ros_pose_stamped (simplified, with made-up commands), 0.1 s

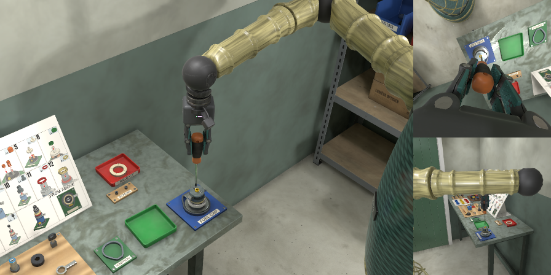R 632 -280 263, 0 1 -100, 96 30 0, 31. Camera 411 780 1201, 14 -75 -64, -98 -22 4
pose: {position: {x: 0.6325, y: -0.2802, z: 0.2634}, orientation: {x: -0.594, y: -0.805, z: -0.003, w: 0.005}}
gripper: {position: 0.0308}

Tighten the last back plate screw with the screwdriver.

pose: {position: {x: 0.6306, y: -0.2762, z: 0.2630}, orientation: {x: -0.413, y: -0.911, z: -0.003, w: 0.009}}
gripper: {position: 0.0218}
